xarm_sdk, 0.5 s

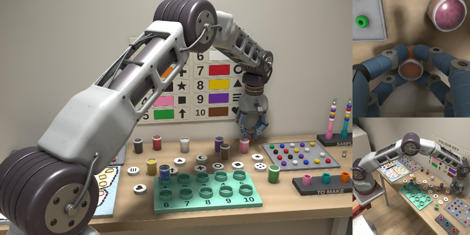R 832 -510 41, 9 -1 -100, 3 100 -1, 5, tips 19 -11 146, 18 10 146, -18 11 146, -18 -11 146. Camera -156 -170 537, 92 -8 -39, -10 -99 -3
arm.set_servo_cartesian([832.2, -509.7, 41.3, -179.5, 5.2, 178.2])
arm.set_gripper_position(32)
arm.move_thumb(18.8, -10.6, 146.2)
arm.move_index(18.4, 10.2, 145.9)
arm.move_middle(-18.4, 10.5, 145.5)
arm.move_ring(-18.4, -10.9, 145.8)

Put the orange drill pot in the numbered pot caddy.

arm.set_servo_cartesian([790.8, -461.2, 106.1, -179.5, 5.3, 178.2])
arm.set_gripper_position(0)
arm.move_thumb(18.7, -8.4, 145.5)
arm.move_index(18.4, 6.6, 144.4)
arm.move_middle(-18.4, 7.0, 144.2)
arm.move_ring(-18.4, -7.1, 144.3)
